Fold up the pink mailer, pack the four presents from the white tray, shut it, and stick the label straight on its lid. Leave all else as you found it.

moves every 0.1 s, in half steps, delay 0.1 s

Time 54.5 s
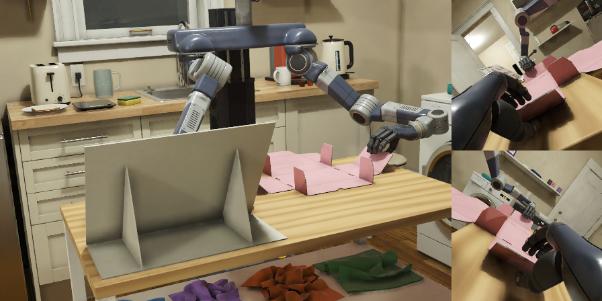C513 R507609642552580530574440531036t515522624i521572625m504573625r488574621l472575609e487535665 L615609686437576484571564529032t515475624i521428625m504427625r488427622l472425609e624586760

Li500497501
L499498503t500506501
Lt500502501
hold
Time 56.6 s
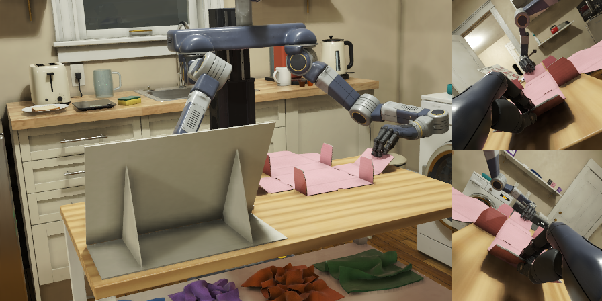C513 R507608642552580530574440531000t515538624i521550625m504551624r487550623l472550609e487535665 L616609686437576484571564529000t515464625i521450625m504448625r487449622l472449610e624586760

Ri498475487m501490495l501497499 Lt507456473i498521488m500509495r501507497
Rt506541475r501493497 Lt506456473i497524487m501509496r501506497l500501500
R498500501r502492496 Lt506457474r501507497l501503499
R503490503498502507500 L493488498504500492500m501510495
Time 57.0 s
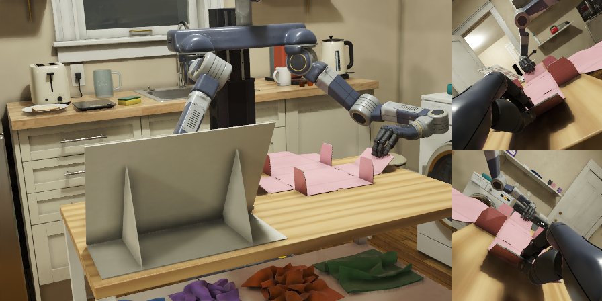C513 R507608642552580530574440531000t515538624i521550625m505551624r486550622l472549609e487535665 L615609686437576484571564528000t515461624i521449625m504449624r487449622l472450610e624586760

R514472508496502517500e549464516 L481468494509498479500i498525486
R523458511491500522500e570450527 L474454493512498470500
R526454514489500523500 L471450492511498468500
R526458514489502523500 L469456490512498470500e518474497
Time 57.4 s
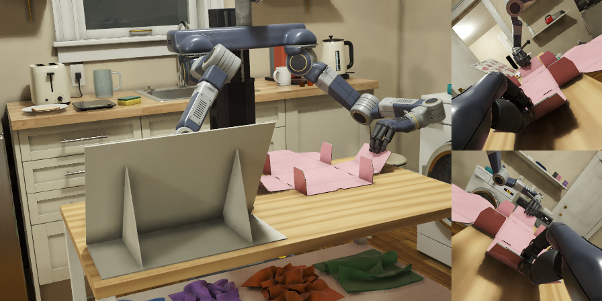C513 R510603643541587526581452534000t515538624i521550625m506550624r487550622l472549609e499525670 L612603685451586489581550532000t515461624i521450625m503449624r487450622l471451610e626584762

R526468512490502525500 L466468489512498474500
R528476513492502524500 L468474489509498478500
R528476513491502522500m499492495l503497498 L468474489509498478500
R529476515491502522500 L469474490509496478500i498524487l503504498
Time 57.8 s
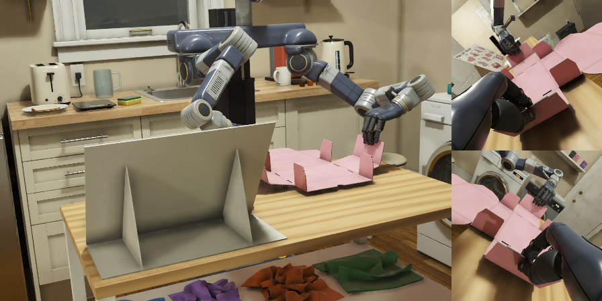C513 R515596645524595519588470537000t515538624i521550625m506550624r487550622l471551610e510515680 L607596683470595497589530535000t515461624i521450625m503449624r487449622l471449610e629579759

R531476514491502522500 L468476489509496478500
R536478516490502525500e557484555 L461478487511498477500
R536486516491502522500e554496552 L451480484511498472500
R523494511496502512500 L458486486509498478500
